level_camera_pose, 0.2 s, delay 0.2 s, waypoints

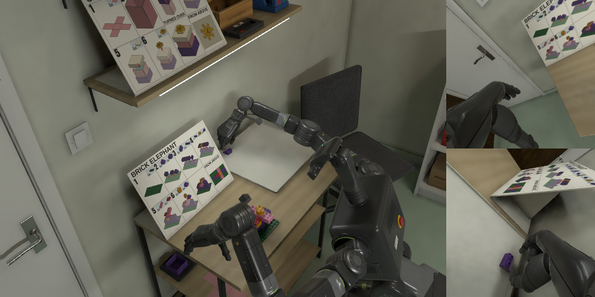R -60 1170 1560, -18 97 18, -69 0 -72, 28, tips 15 17 124, 15 77 125, 7 43 74, -10 41 66, -21 40 59. L -106 986 792, 0 100 0, 91 0 -41, 96, tips 15 12 123, 21 -106 124, 4 -106 125, -13 -107 122, -28 -104 102. Base. Camera 2001, -4 61 79, 100 7 0
R485793640482597518431500428028t500500500i500500500m500500500r500500500l500500500 L474747448500600500591500459096t500500500i500500500m500500500r500500500l500500500 B500500500

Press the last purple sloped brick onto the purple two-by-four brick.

R486797639482597518431500428021t500505500i500495500m500500499r500500499
